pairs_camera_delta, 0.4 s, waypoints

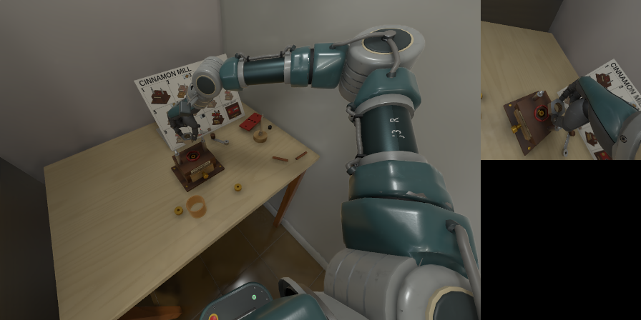R -173 -81 571, 0 65 76, -95 -24 20, 20, tips 15 22 124, 15 68 125, 7 46 63, -10 42 56, -22 42 51. Base. Camera 561, 0 -64 -77

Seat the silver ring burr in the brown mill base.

position x=-1 y=+41 z=+47 rotation rx=-0.2 ry=+1.9 rz=+2.3 grip=-15 thumb thumb_x=+1 thumb_y=+18 thumb_z=-4 index index_x=+2 index_y=-16 index_z=-5 middle middle_x=+0 middle_y=+0 middle_z=+0 ring ring_x=+0 ring_y=+0 ring_z=+0 little little_x=+0 little_y=+0 little_z=+0 | base forward=+0 left=+0 turn_left=+0.0
